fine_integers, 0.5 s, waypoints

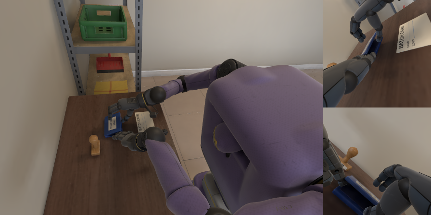R 569 -268 41, 52 -1 -85, 85 0 52, 45, tips 17 10 106, 26 71 106, 7 71 106. L 521 -127 -6, 2 -3 -100, -67 74 -3, 27, tips 51 -88 63, 26 -131 83, 7 -131 83. Camera 563 302 607, -23 -71 -66, -97 23 9
56942,-26836,4055,19127,19056,5250,4479,1679,1013,10570,2632,7052,10644,718,7052,10644,52145,-12711,-566,-11195,29237,-488,2685,5085,-8840,6308,2632,-13086,8317,718,-13085,8319

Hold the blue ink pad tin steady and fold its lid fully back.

59377,-26947,6641,20102,19866,3914,2767,1679,2065,10464,2632,6190,10535,718,6490,10635,52095,-12621,-903,-11208,29289,-150,2325,5083,-8842,6304,2632,-12489,8962,718,-12955,8483
